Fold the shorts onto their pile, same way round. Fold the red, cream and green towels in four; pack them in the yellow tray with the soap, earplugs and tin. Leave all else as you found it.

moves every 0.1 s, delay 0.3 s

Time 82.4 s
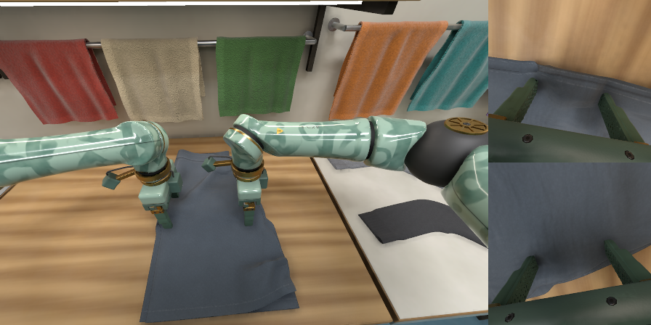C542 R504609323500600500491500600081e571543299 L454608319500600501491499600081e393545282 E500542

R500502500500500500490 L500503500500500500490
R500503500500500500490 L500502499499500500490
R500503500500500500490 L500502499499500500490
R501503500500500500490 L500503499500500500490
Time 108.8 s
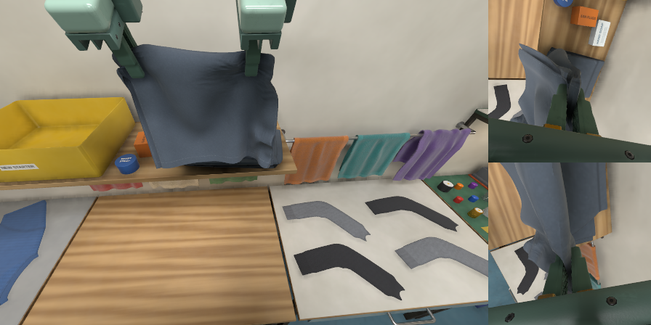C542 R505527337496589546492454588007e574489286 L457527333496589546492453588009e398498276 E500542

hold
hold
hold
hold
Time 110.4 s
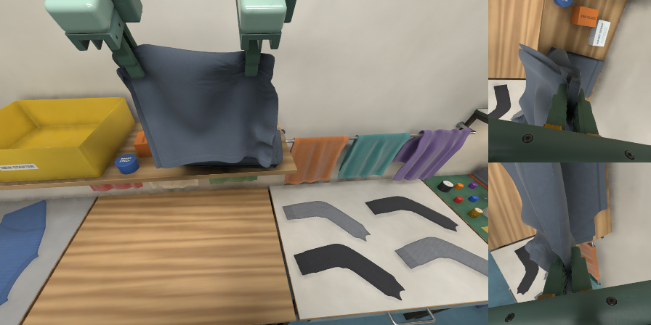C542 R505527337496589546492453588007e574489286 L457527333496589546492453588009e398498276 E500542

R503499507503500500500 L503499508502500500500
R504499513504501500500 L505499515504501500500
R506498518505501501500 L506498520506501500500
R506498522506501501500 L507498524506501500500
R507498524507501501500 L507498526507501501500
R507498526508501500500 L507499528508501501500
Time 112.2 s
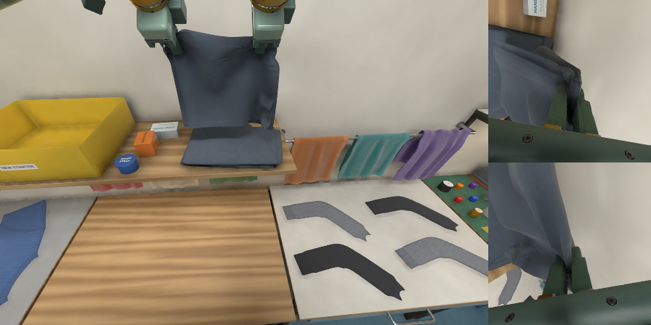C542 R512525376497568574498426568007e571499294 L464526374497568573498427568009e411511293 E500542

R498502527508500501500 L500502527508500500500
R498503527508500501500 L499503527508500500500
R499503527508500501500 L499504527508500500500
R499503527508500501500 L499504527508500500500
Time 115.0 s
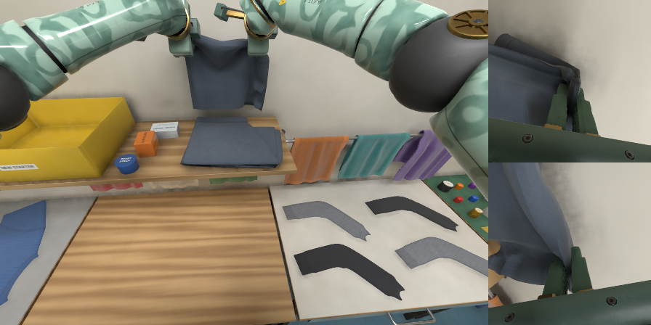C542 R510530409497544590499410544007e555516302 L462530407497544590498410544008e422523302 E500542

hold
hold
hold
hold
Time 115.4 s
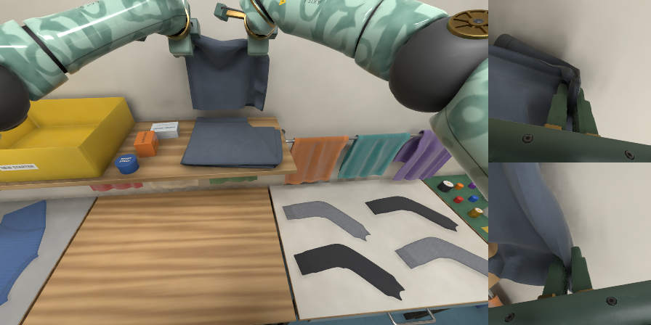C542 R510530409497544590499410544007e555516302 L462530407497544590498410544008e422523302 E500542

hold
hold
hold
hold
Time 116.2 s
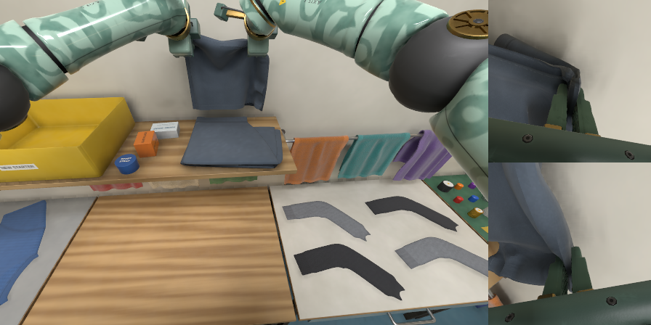C542 R510531409497544590499410544007e555516302 L462530407497544590498410544008e422523302 E500542

R500505499 L500506499
R500510499 L500511498e496502500
R500513498 L500513498
R499515497 L500515498
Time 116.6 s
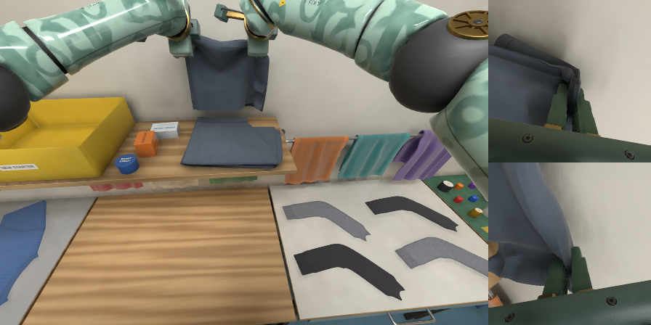C542 R510532409497544590499410544007e555517302 L462532408497544590498410544008e422524302 E500542

R500517496 L500517497
R500517495500500499500 L500516494
R500516492499499499500 L500516492499500500500
R501514487 L500514488
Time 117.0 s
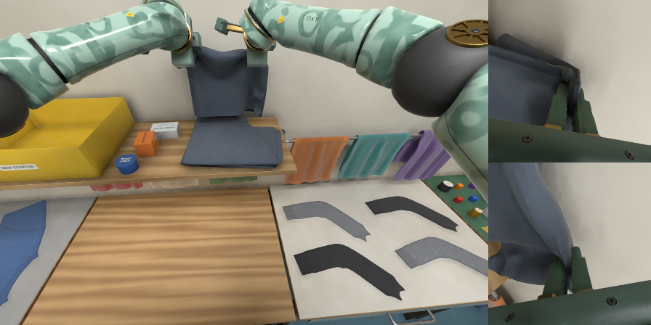C542 R510539409497544590499410544007e558519303 L462539407497544590498410544008e420527302 E500542

R502514483499500500500 L500514484498500500500
R501513482498500500500 L501514482
R500513483498500500500 L500514483498500500500
R501514484498500500500 L500513484498500500500
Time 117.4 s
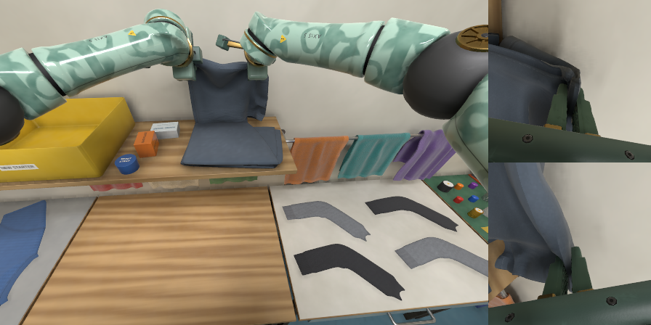C542 R510546404497545589498411545007e563519303 L462545402497546589498411546008e415529301 E500542

R501514484498500500500 L500513484498500500500
R502513484498501500500 L501513484498500500500
R501512483498500500500 L501513484498500500500
R500512484498500500500 L500513484498500500500e493500497
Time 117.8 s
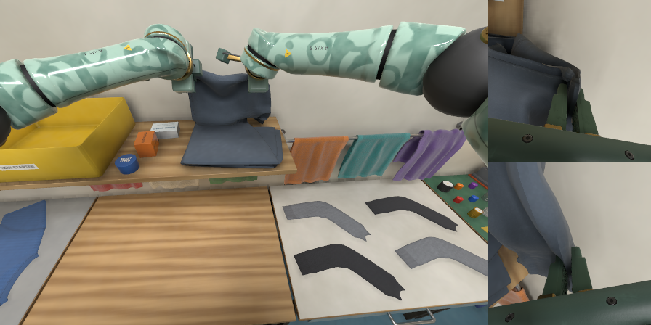C542 R511552397497548588498412548007e568518303 L462551396497548588498412548008e411531299 E500542

R500513484498500500500 L500513484498500500500
R501514484498500500500 L500512484498500500500
R501513484498500500500 L501513484498500500500
R501513484497500500500 L501513484498500500500
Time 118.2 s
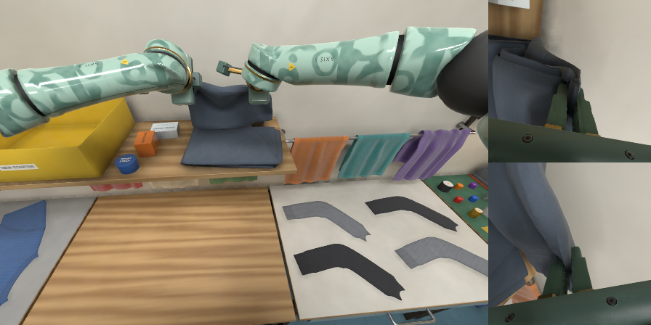C542 R511557391497551586498414551007e571518303 L463557389497551586498414550008e407532298 E500542

R501513484497500500500 L501513484497500500500
R501513484498500500500 L500514484497500500500
R501513484498500500500 L500514484498500500500
R501512485498500500500 L500512486498500500500
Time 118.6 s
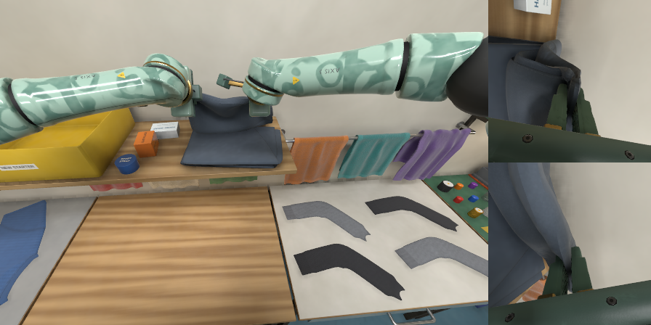C542 R511563384497554584498416554007e574518302 L463563382497553584498416553008e404534296 E500542

R500510487498500499500 L500510488498500500500
R500508490498500499500 L500507490498500500500
R500505493 L500505493
hold
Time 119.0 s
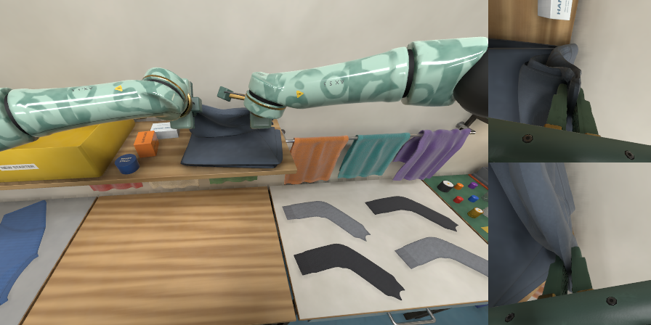C542 R511568378497556583497417556007e576518302 L463568377497556583498417556008e402536295 E500542

hold
hold
hold
hold
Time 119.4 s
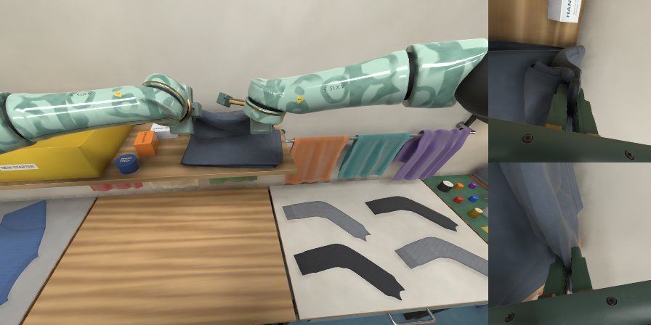C542 R511570377497557582497418557007e576518302 L463570375497557582498418557008e401536295 E500542

L500500499
L500500500
R500500499 L500500500
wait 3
R500501497 L500501496
R500503494499500501500 L500504493499500500500
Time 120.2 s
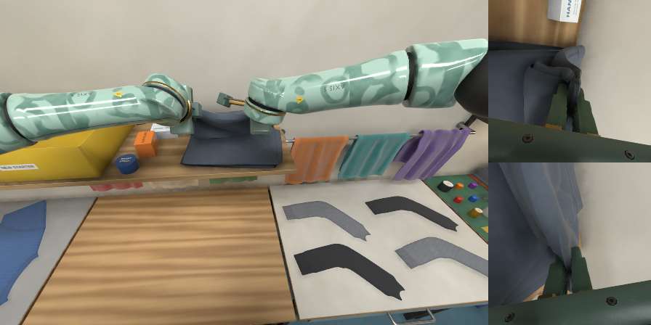C542 R511570377497557582497418557007e576518302 L463570375497557582498418557008e401536295 E500542

R500506490498500501500 L500507490498499500500
R501509487498501500500 L501508487498499500500
R501510486498501500500 L501509486498500500500
R501510486498500500500 L500510486497500500500
R501510486498500500500 L499511486497500500500
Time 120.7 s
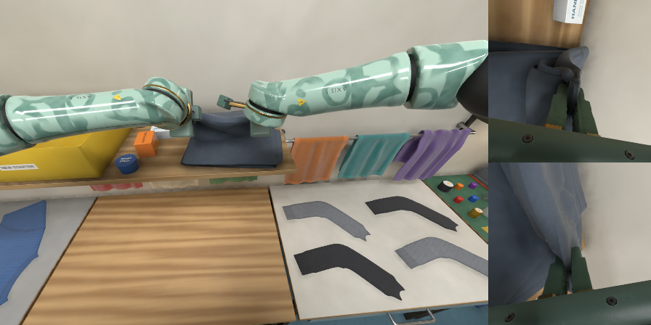C542 R511572374497558581498419558007e577519302 L463572372497558581498419558008e401537295 E500542

R501510486497500500500 L500510485498500500500
R500510485497500500500 L501510485498500500500
R500510485497500500500 L501510486497500500500
R501510485497500500500 L500511486496500500500
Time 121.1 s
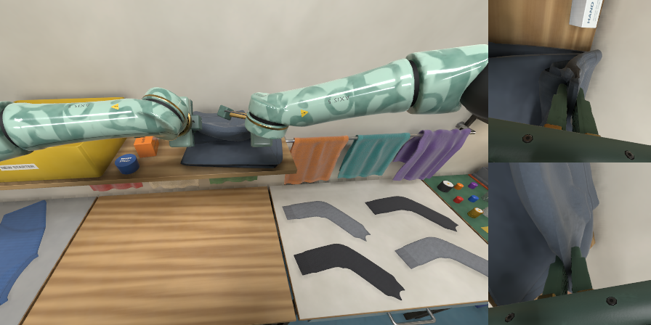C542 R512577368497561579498421561007e578519302 L463577366497561579498421561008e399539294 E500542

R501510486497500500500 L500510486
R501508489497500500500 L500508489498500500500
R500505492 L500505492498500500500
R500502495 Le500496500
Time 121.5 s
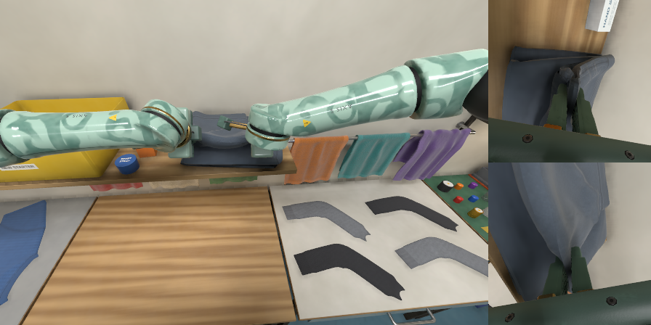C542 R512581362497564577498423564007e579520302 L464582360497564577498423564008e398540293 E500542

L500500498
hold
hold
hold
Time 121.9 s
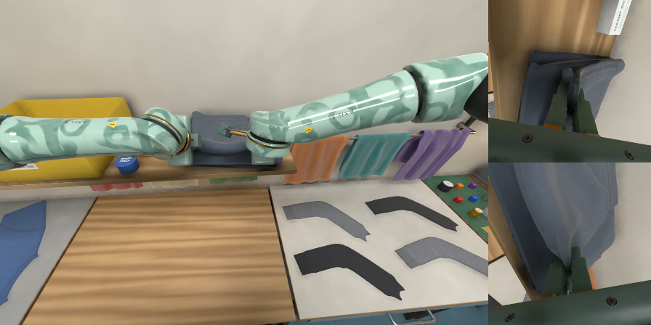C542 R512583359497566575498425566007e579520302 L464583358497565576497424565008e398539293 E500542

hold
hold
R502502496 L502502496
R503504493500500499500 L502504493
R502503494 L502503493
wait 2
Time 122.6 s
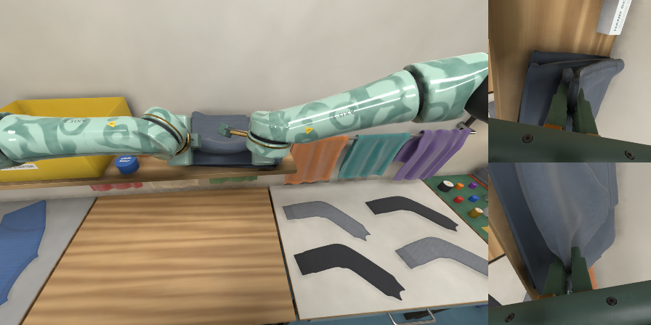C542 R512584359497566575498425566007e579520302 L464584357497566575497424565008e398540293 E500542

hold
hold
hold
R500500499500500500533 L500500499499500500532
hold
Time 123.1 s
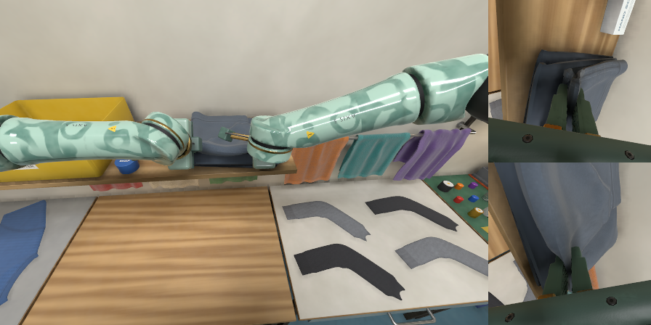C542 R512585358498566575497425566007e579520302 L465585356497566575498424565008e398540293 E500542

hold
L500499500
hold
hold
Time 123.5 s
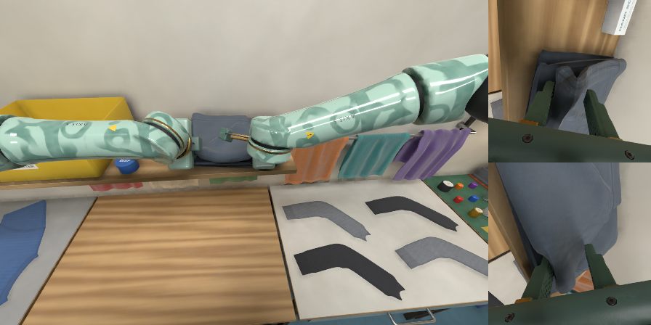C542 R512585358498566575497425566040e579520302 L464585356497566575498425566040e398540293 E500542

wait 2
R501498497 L500499497
R501497494 L501497494
R501495490 L501495490
R501494487 L501494487
R501493485 L501493485
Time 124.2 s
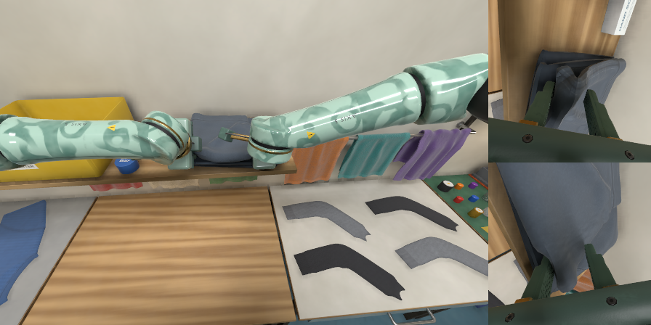C542 R513584357498566575497425566040e579520302 L465584355497566575497425566040e398539293 E500542

R501492484 L501491484
R502492483 L501491483
R502491483 L501492483
R503492483497499500500 L501492483498499501500
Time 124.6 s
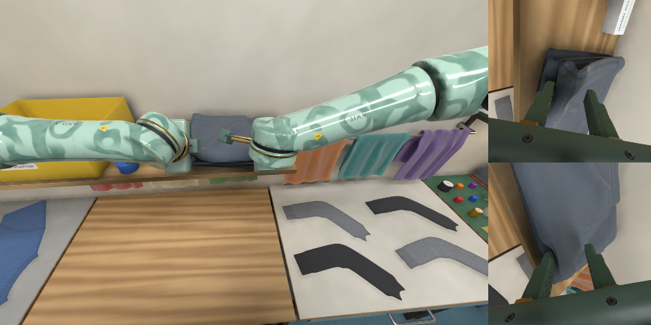C542 R513581351497566575497424566040e580517301 L465581349497566575497425566040e396537292 E500542

R503492483495499500500 L500492483495499501500
R505492483494499499500 L499492483494498500500
R506493484493499499500 L497492483494498499500
R507492484493498500500 L495492483493499499500
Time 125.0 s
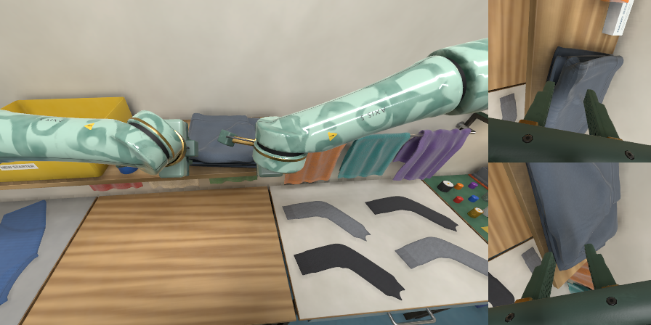C542 R514578344497568573497427568040e583513299 L465578342496568573497427568040e396534291 E500542

R508492484493498500500 L494493483493499500500
R509492484494499499500 L493492483494498500500
R510492485494499499500 L492492483494498500500
R510493486494499500500 L492492485494499500500
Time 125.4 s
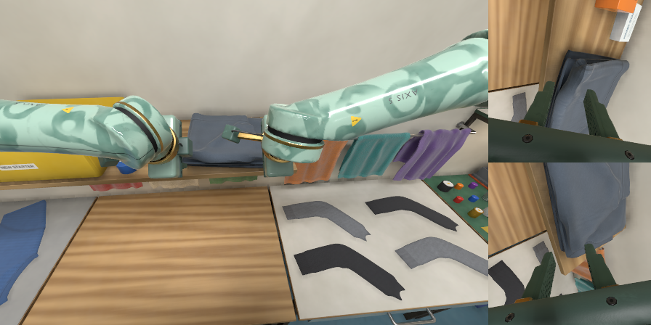C542 R517575337495575566495434575040e588511296 L464575335496575566495434575040e395529289 E500542

R509493488495499500500 L493493487495499500500
R507495491496499499500 L494495490496499500500
R505497495497500500500 L496497493497499500500
R502498497498500500500
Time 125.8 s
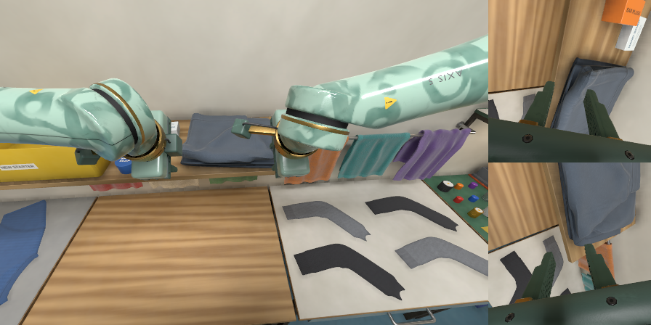C542 R521572331494580559493440580040e593509292 L460572328495580560493440580040e392525286 E500542

R501499499
hold
hold
R506499500499501500520 L497499501498501500520
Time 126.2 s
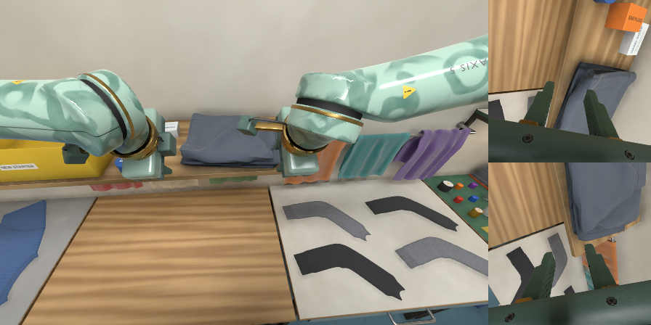C542 R522571330494582557493443582040e595508291 L459571327494582558493442581040e391524285 E500542

R513499501496501500500 L495498502496501500500
R522498502493502500500 L492497504493502499500
R529497503492502499500 L489496505491502499500
R532496504491502499500 L487496506491502500500
R532496504491502499500 L488496506491502500500
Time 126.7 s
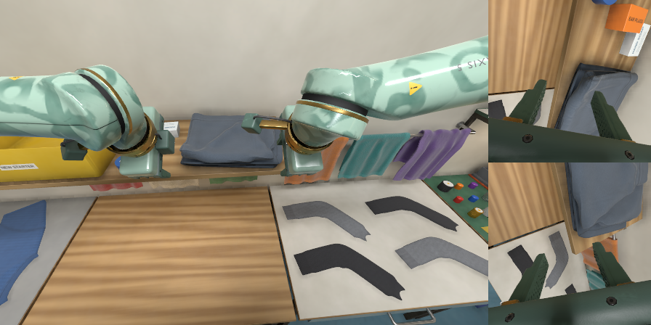C542 R526571330495584554494446584060e600509289 L458571327495584554494446584060e389524283 E500542

R532496504491503499500 L488496506490503499500
R532496503490503499500 L487497506490503499500
R532496503490503499500 L487497506490502500500
R531496503491502499500 L488496505491502500500
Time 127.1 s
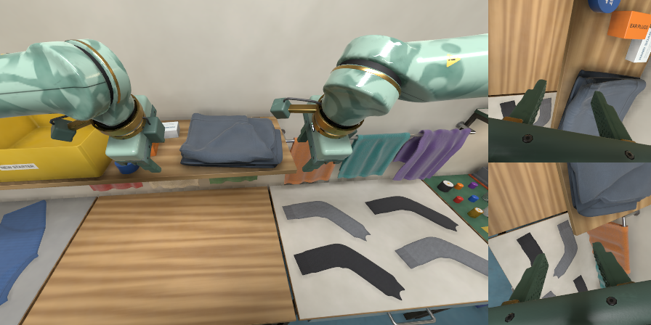C542 R539569332497591542496458590060e609511283 L453569330498591542496458591060e386525281 E500542

R525497503493502499500 L491496504493502500500
R517498502495502499500 L493497503495501500500
R508499500
R502499500499500500500
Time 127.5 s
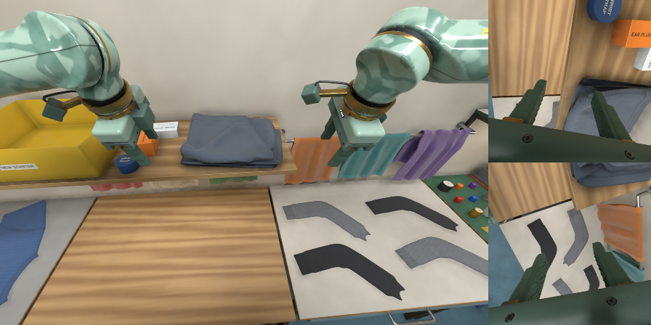C542 R553568333499596529499471596060e615512278 L447568332500596529499471596060e386525280 E500542

hold
hold
R500500499
B499502500
